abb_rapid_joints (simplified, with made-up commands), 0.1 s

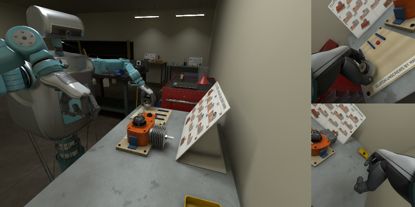R joints 98 69 -62 125 -106 90 -127, 475 -296 233, 0 0 -100, 100 -1 0, 27, tips 16 18 106, 16 76 108, 6 43 74. L joints 94 81 -97 131 48 -59 62, 456 323 53, 0 0 -100, -100 1 0, 53, tips 15 -11 124, 24 -80 125, 6 -79 125. Torso joints 251. Base. Camera 779 -577 430, -26 89 -37, 96 29 3
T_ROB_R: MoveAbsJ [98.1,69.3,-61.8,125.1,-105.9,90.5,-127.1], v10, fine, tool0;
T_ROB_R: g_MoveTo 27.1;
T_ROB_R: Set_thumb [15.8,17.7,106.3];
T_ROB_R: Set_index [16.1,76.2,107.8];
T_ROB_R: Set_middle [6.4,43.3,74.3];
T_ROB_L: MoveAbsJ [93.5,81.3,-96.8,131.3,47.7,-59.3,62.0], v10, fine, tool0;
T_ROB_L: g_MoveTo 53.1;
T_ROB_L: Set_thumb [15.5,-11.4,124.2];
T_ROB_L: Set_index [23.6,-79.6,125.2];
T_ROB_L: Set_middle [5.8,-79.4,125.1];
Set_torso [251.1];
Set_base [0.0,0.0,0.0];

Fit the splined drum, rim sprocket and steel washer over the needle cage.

T_ROB_R: MoveAbsJ [98.0,69.4,-61.8,125.1,-105.9,90.4,-127.2], v10, fine, tool0;
T_ROB_R: g_MoveTo 26.6;
T_ROB_R: Set_thumb [16.0,18.0,106.9];
T_ROB_R: Set_index [16.1,75.8,107.7];
T_ROB_R: Set_middle [6.4,43.4,73.6];
T_ROB_L: MoveAbsJ [97.8,80.3,-92.3,132.7,55.2,-65.4,59.7], v300, fine, tool0;
T_ROB_L: g_MoveTo 38.2;
T_ROB_L: Set_thumb [16.4,-28.0,122.3];
T_ROB_L: Set_index [22.7,-71.2,124.3];
T_ROB_L: Set_middle [5.9,-70.1,123.1];
Set_base [0.2,0.0,0.0];
